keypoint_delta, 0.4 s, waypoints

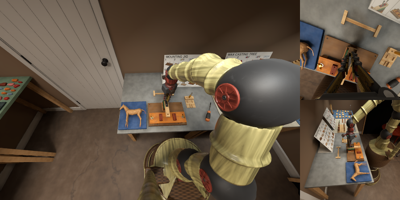R 130 672 419, 0 100 0, 90 0 43, 7. Base. Head 0 58. Camera 805, 0 85 52, 100 0 0

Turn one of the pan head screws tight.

R500501500492499495508499505 B500500500
